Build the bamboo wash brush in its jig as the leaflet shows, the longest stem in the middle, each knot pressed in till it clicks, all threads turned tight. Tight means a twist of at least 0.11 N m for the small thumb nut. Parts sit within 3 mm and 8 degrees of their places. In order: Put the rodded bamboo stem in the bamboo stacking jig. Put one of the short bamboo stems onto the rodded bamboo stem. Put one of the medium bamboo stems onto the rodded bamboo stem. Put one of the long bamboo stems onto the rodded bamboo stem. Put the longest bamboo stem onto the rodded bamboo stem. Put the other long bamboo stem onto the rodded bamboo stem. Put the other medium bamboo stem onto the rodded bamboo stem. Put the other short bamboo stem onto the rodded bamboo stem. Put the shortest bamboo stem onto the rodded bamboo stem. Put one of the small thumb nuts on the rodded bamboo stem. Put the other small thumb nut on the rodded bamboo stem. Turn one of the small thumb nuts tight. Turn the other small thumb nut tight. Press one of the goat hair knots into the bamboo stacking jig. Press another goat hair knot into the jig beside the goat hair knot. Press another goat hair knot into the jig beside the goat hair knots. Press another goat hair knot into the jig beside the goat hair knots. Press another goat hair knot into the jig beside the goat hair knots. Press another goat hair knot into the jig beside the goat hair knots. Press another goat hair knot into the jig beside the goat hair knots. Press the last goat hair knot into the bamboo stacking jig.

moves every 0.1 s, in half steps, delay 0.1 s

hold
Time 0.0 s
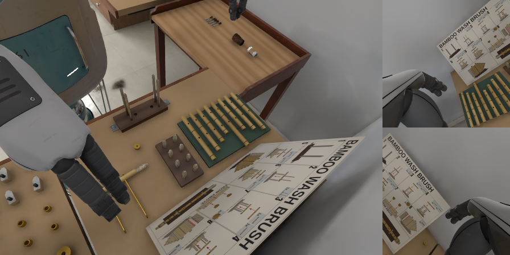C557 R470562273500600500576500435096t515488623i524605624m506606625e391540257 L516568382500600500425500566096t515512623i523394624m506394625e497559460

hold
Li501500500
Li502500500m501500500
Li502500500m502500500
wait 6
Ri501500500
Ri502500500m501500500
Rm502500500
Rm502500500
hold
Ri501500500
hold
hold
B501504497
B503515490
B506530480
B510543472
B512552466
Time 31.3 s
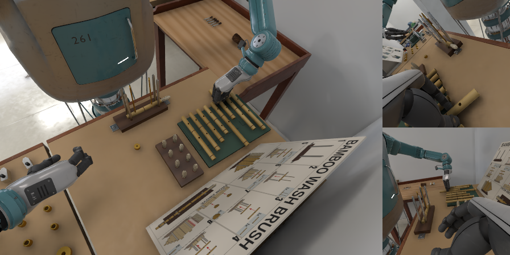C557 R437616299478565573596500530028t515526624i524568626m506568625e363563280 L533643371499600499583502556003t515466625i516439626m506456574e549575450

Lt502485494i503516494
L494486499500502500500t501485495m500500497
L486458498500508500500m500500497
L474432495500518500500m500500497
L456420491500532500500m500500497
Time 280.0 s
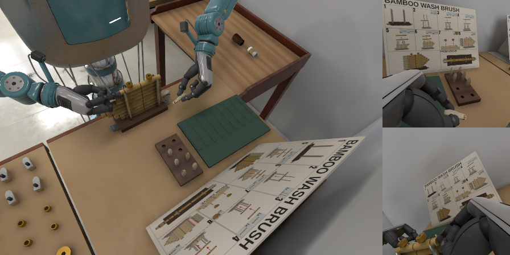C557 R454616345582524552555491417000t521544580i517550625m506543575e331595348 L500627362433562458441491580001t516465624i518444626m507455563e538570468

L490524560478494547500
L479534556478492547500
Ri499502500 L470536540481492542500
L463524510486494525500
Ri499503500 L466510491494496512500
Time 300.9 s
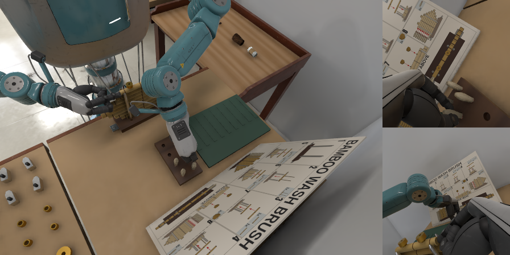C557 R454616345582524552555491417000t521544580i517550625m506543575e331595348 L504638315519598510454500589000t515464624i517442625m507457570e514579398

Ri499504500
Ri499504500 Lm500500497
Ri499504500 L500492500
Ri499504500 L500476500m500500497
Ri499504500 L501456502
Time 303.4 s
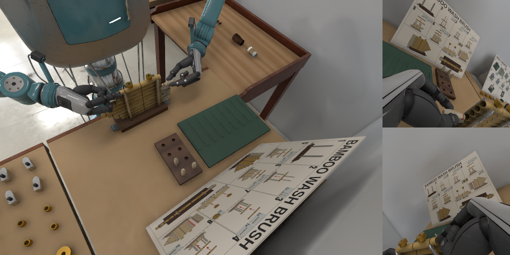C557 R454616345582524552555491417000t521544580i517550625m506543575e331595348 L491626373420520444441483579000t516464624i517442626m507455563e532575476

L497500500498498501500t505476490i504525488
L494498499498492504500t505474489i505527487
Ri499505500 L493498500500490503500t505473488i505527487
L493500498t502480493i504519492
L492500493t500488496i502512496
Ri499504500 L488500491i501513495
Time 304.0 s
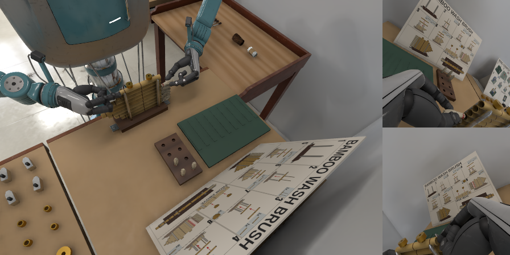C557 R454616345582524552555491417000t521544580i517551625m506543575e331595348 L490626372422519440437483576000t518463624i519442626m507455562e528579479

Ri500501500 L490500493
Ri500501500 Lt501487495i502515494
Ri500501500 L495500496t502484494i503517493
Ri500501500 Lt502481493i503520492
Ri500501500 Lt502477491i503522490
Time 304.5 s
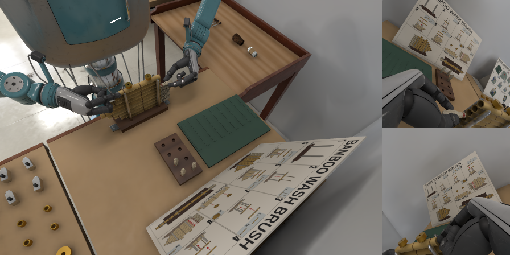C557 R454616345582524552555491417000t521544580i517549625m506543575e331595348 L489626371422519440437482576000t517464624i517443625m507455562e527580479

L501500502t503474489i505525488
L512500509t503473488i505527487
L514500512
Lt502481493i503520492
Ri500500499 Lt501488496i502513495
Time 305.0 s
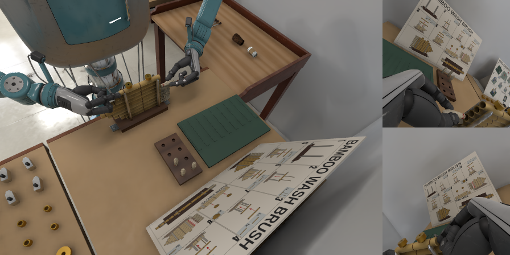C557 R454616345582524552555491417000t521544580i517549625m506543575e331595348 L491626373422519440437483576000t517463624i516442625m507455562e529577479

Li501513495
Ri500500499
Ri500500499 L500500500
Ri500500499 L498502497500502497500
Ri500501499 L496502495
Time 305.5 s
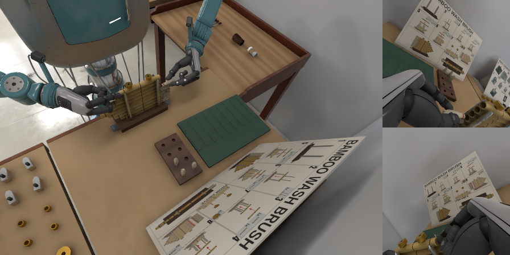C557 R454616345582524552555491417000t521544580i517549625m506543575e331595348 L491626373422519440437483576000t517464624i516442625m507455562e529577479

L494500495500502500500
Ri500501500 L491500494
Ri499502500 L487500492
L488500494
Lt499486496i502514495
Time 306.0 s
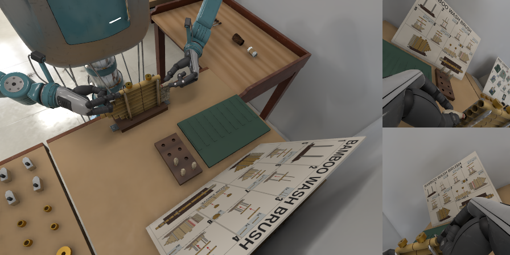C557 R454616345582524552555491417000t521544580i517549625m506543575e331595348 L489626371421519441438483577000t517464624i516442625m507455562e528580478

Ri499502500 Lt499488496i502513495
Ri499502500 Lt500485495i503516494
Ri499503500 Lt500481493i503519492
Ri499503500 L498500497t501475490i505524489
Ri499503500 L494500495t500478491i504522490
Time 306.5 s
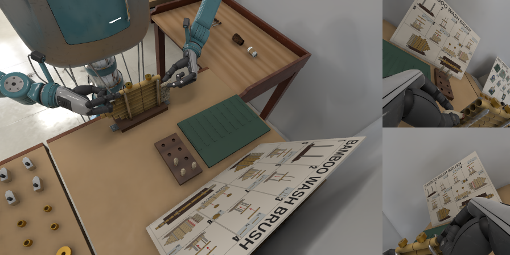C557 R454616345582524552555491417000t521544580i517550625m506543575e331595349 L488626371421519441438483577000t517464624i516443625m507455562e528580478

R501500502 L490502493t501475489i505524488
R502500503 L487502492t501478491i504522490
R505500504 L488500491t500482493i502519492
R506500505i499503500 L484502489t501478491i504521491
Ri499504500 L483502490t502475489i505524489
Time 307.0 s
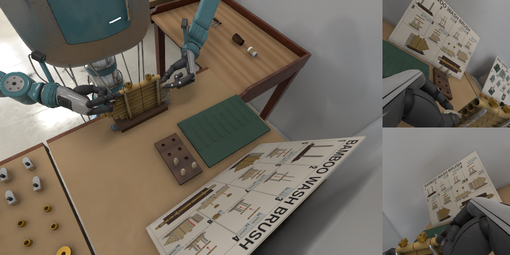C557 R454616345582524552555491417000t521544580i517549625m506543575e332595348 L487626370422520441438483577000t516464624i516443625m507455562e526582478

R505500506 Lt502472487i505526487
R504500505i499505501 L491502494t503469485i506529485
R500500503i499505501 L497502500
R498500501i499505501 L504502505
Ri499505501 L509502508
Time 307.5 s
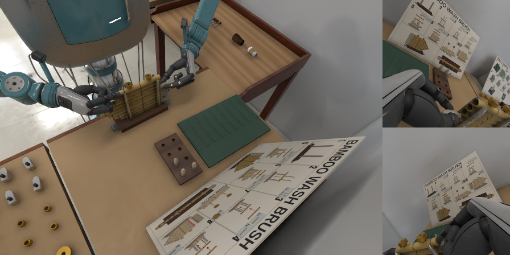C557 R454616345582524552555491417000t521544580i517550625m506543575e331595348 L487626370422519441438483577000t516463624i516443625m507455562e526581478

R500500500 L510502507
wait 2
Lt503471487i506528486
Lt501485495i502514495
Lt500500499i501500500
Lt500501500i500499500
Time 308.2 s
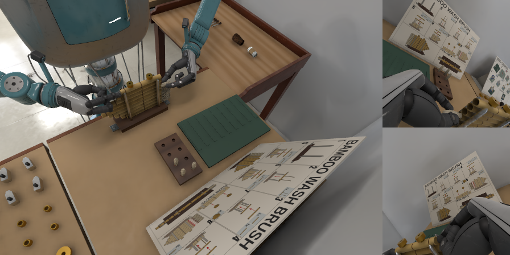C557 R454616345582524552555491417000t521544580i517550625m506543575e331595348 L488626370421519441438483577001t516464624i516442625m507455562e527580478

R500500500 Lt500501500i500499500
Lt500501500i500499500
Lt500502499i500497499
Ri500501500 Lt499506500i499494500m500500502
Ri500499500 Lm500502507
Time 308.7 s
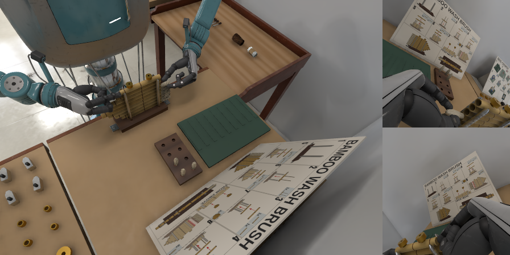C557 R454616345582524552555491417000t521544580i517550625m506543575e331595348 L488626371421519441438483577007t516468624i516438625m507455563e528580478

Li499497500m500501505
Ri500499500 Lt499501500m500501507
Ri500497499 L514496509502500499500
L536492521502500496500m499500505
Ri501496499 L545490506506502485500
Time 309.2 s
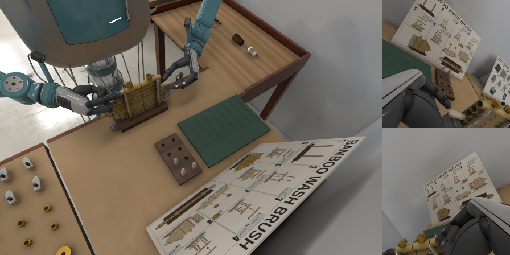C557 R454616345582524552555491417000t521544580i517550625m506543575e331595348 L492625373422521441438483577011t515472624i515434625m507457572e530576479

Ri501496499 L535490474514506472500
Ri501495498 L527488450520510463500m500500501e485530494
L528488431526514451500e486548465
L537488410532512436500e499552418
L531490392536514425500
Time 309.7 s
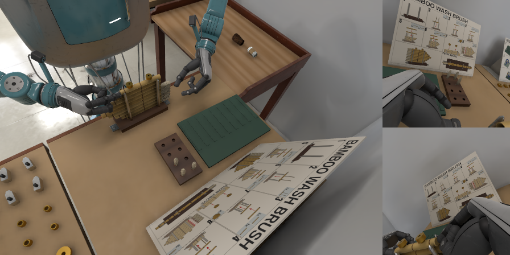C557 R454616345582524552555491417000t521544580i517550625m506543575e331595348 L501624359433560457441491580011t515472624i515434625m506457574e529583470

L519494378538514421500
Ri501494498 L497500372540514423500
L477504372538514427500
Ri501493498 L464508375536514431500
L456514378534514432500e421460309
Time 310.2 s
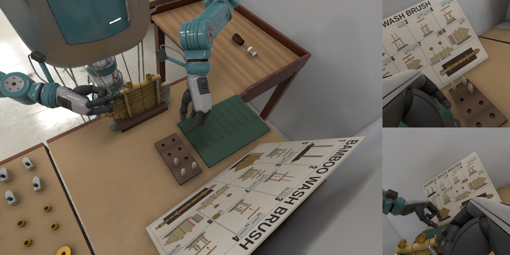C557 R454616345582524552555491417000t521544580i517550625m506543575e331595348 L502625327485599492449499586011t515472624i515434625m506457574e523588420

L459512396528512441500
Ri501493497 L471510422519508456500
Ri501493497 L483508458511506474500
Ri501492497 L494506485504502489500
Ri501494498
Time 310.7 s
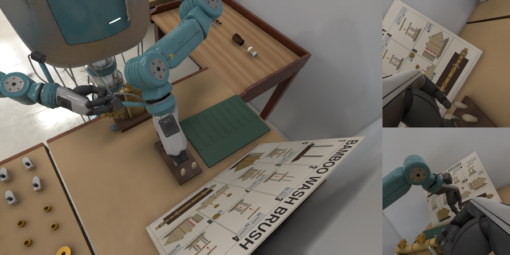C557 R454616345582524552555491417000t521544580i517549625m506543575e331595348 L497627309518598509454500589011t515472624i515434625m506457574e507579394

L498504501500500500500
Ri501491497 L498502501
hold
L500516503
L498538504
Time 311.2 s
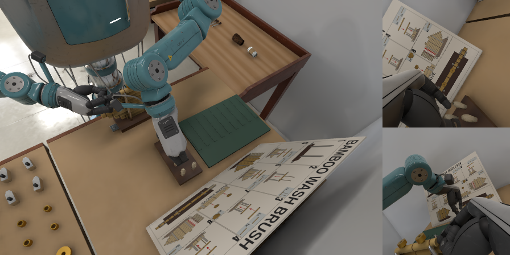C557 R454616345582524552555491417000t521544580i517548625m506543575e332595348 L497629309518598509454500589011t515472624i515434625m506457574e507580394

L495550504
L497548502
L500532503
Ri501493497
L500502500
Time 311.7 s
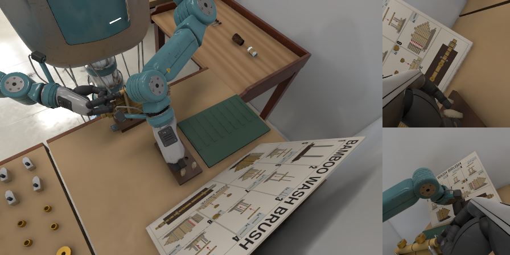C557 R454616345582524552555491417000t521544580i517548624m506543575e332595348 L497638310518598510454500589011t515472624i515434625m506457574e505583395

Ri501494498
Lt500496500i500504500
hold
Ri501493497 Lt500496500i500504500
Lt500496500i501504500
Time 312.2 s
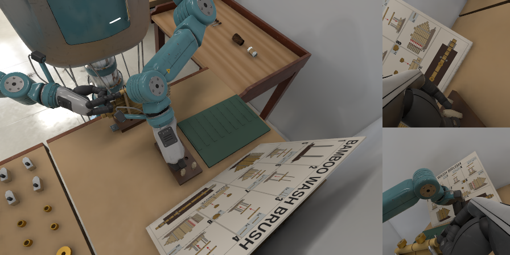C557 R454616345582524552555491417000t521544580i517549625m506543575e331595348 L497638310518598510454500589006t515468624i515438625m506457574e504583395

Li501504500
Ri501492497 Lt500496500i501504500
Ri501493498 Lt500501500i500501500
Lt500494498i500506498m500500499
Ri502491497 Lt501488495i502512495m500500497
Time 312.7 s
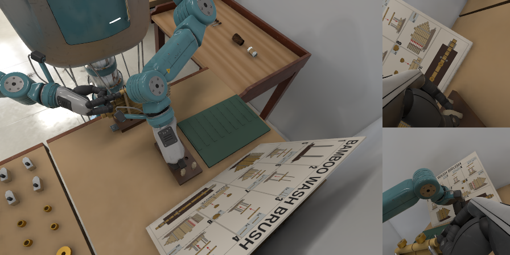C557 R454616345582524552555491417000t521544580i517549625m506543575e331595348 L497638310518598509454500589002t515466624i516441625m506457574e504583395

Lt502483494i503515494
Ri501492497 Lt502485495m500500497
Lm500500497
Ri501491497 Lm500500497
Lt501491497i500510497m500500497
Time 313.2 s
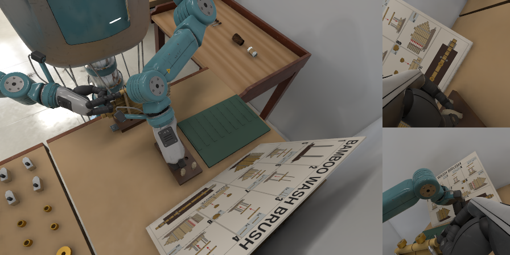C557 R454616345582524552555491417000t521544580i517548625m506543575e331595348 L497638310518598509454500589000t515464624i518442625m506456569e504583395

Lt501495498i499505498m500500497
Ri501493497 L498490501t501495499m500500497
L498476501m500500497
Ri501494498 L500458500m500500497
L501444502e519478496
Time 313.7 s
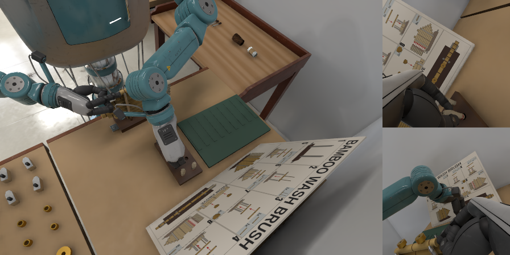C557 R455616345582524552555491417000t521544580i517547624m506543575e332595348 L497634310518598509454500589001t516465624i516442625m506456564e506582395

L501442522496498511500m500499499e540488517
Ri501493497 L507448552487496530500e563510558
Ri501492497 L513466580481492544500t500492498i501508498e576532601
L516482598475490554500t501490497i502509497
L516496605473488558500t501489496i502511496
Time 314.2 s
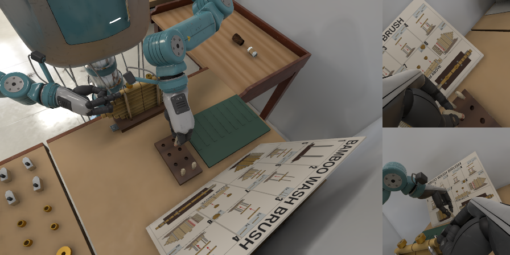C557 R454616345582524552555491417000t521544580i517549625m506543575e331595348 L498622324490599495450499587001t516464624i516442625m506455563e521586414

L516498608473488560500t501487495i502513495
L513498608473488560500t501486495i502514495
Ri501491497 L513500608472488559500t501485495i502515495
L513502608472490559500m500499499e518468671
L512502609471490562500
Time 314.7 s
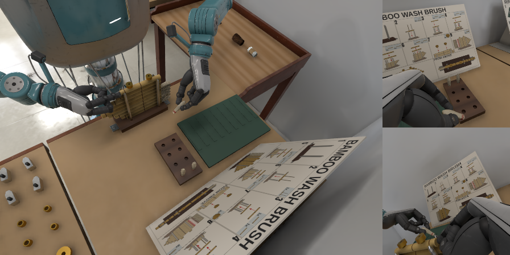C557 R454616345582524552555491417000t521544580i517548624m506543575e332595348 L499621352444576468443494582000t515464624i516442625m506455563e529588459

Ri501493497 L508500587477490550500
L505500554484492532500
Ri501494498 L501502532491496522500
L499504526493498518500t501488496i502513495
L498504527492498516500t501494498i501508497
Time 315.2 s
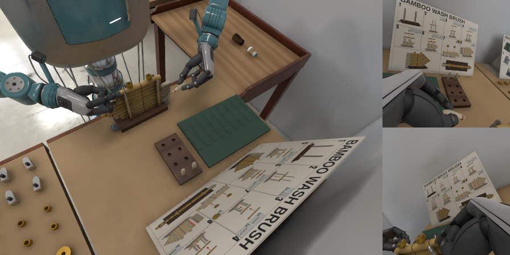C557 R454616345582524552555491417000t521544580i517548625m506543575e332595348 L499620366427551454441488580000t515464624i516442625m506454562e530577477

Ri501493497 L498504527492498516500t501495499i501506498
L494502522492498516500
L496504525492496519500t501494498
Ri502491496 L490512530489494526500
L481516534484492532500t500492497i501507497
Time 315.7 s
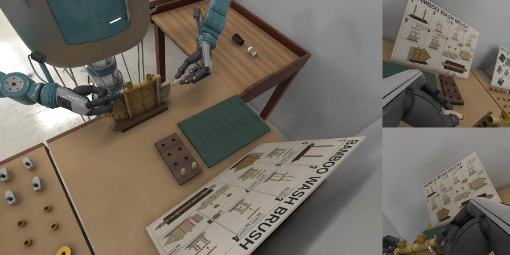C557 R454616345582524552555491417000t521544580i517549625m506543575e331595348 L498621372422534447440485579001t516465624i516442625m506454562e536566476

L462514519488496527500t500493498i501506498
Ri501490496 L458508497495500514500t500494498
L472502489
Ri502489496
Ri502490496 L497500500500500500500
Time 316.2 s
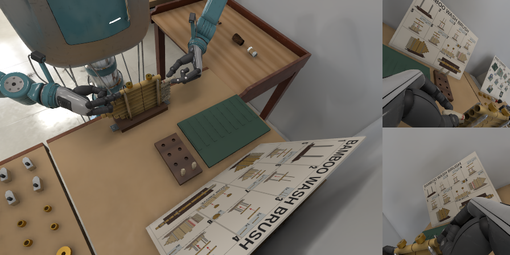C557 R454616345582524552555491417000t521544580i517549625m506543575e331595348 L491622373419521445441483579001t515465624i516442625m506454562e535571475

Ri502490496
Ri501490496 Li501507498m500501501
L498500501498496501500t501490497i502511496
L496498501496492505500t501489497
L494498499496492505500
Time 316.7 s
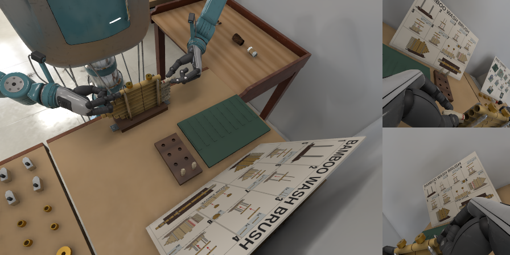C557 R454616345582524552555491417000t521544580i517548625m506543575e331595348 L491622373421519442439482578001t515464624i516442625m506455563e534572475

L492500496
L490500493
L487498492
Ri502490496 L489498496
hold
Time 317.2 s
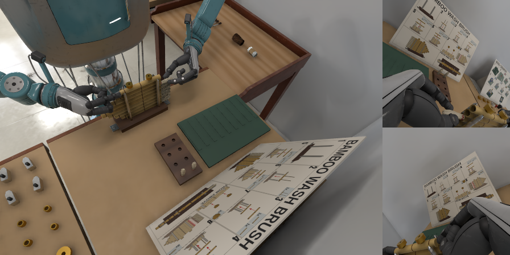C557 R454616345582524552555491417000t521544580i517548625m506543575e331595348 L488622371421517441438482577000t515464624i516442625m506455563e533575475

Ri501489496 L500500500
hold
Lt501488496i501512496
Ri501491497 L496500498
L492500496t502487496e502502493
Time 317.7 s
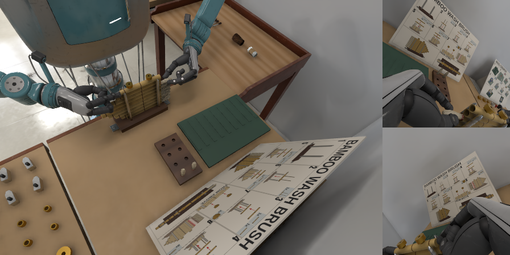C557 R455616345582524552555491417000t521544580i517547624m506543575e332595348 L488622371422517441438482577000t515464624i516442625m506455563e533575475

R499500506 L489500496
R502500509 L490500493i502513495
R503500510 L486500491t501487495i502514495
R504500509 L482500489t501483493i503517493
R503500510 L483500490t502480492i504520492
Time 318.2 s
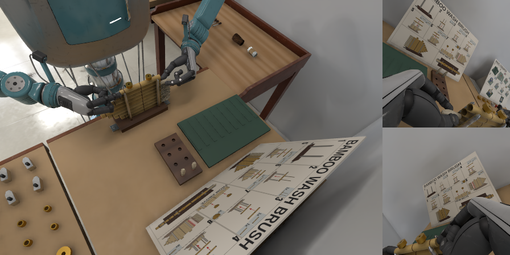C557 R455616345582524551555490417000t521544580i517547624m506543575e332595348 L487622369422518440438483576000t515464623i516443625m506455563e532576474

Lt502477491i504523490
R500500510 L493500498t503475489i503526487
R498500507 L509506506t504474488i500521488
R498500504 L518510511
R497500502500498500500 L521512514t506474488i503516491
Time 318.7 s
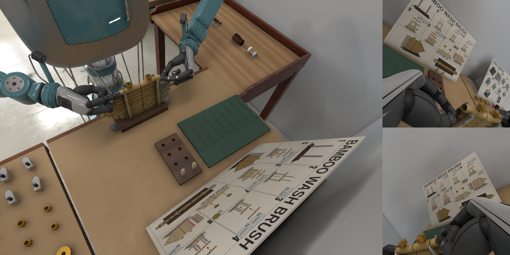C557 R454616345582524552555490417000t521544580i517549625m506543575e332595348 L486620369421516441438483577000t512461623i519455621m506455563e532576474

Ri502489496 L520512513t503504502i498490505m500501511
L514512509i498491505
Li498493504
Li498495503
Lt504484495i500501499m500500499
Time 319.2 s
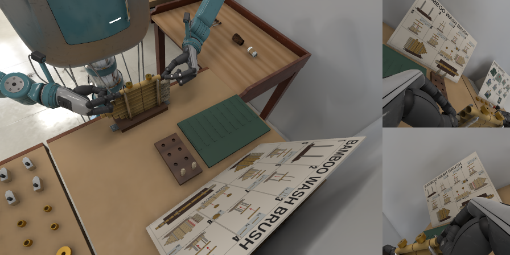C557 R454616345582524552555490417000t521544580i517548625m506543575e332595348 L488620370421516440438483577000t513466625i518456622m506457574e533574474

L504506505t505472490i502511493m500500497
L504498505t506466485i504517489
L502494503t506475490i502512493
Lt505493497i499496500m500500501
Lt505509500i497482503m500500503
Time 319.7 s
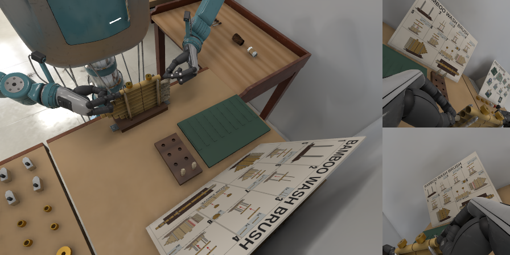C557 R454616345582524552555490417000t521544580i517548624m506543575e332595348 L488620371421517441438482577000t511460623i518454622m506457571e533573475

Ri501491496 Lt504513501i497480504
Lt502511501i498484503
hold
Ri502491496
hold
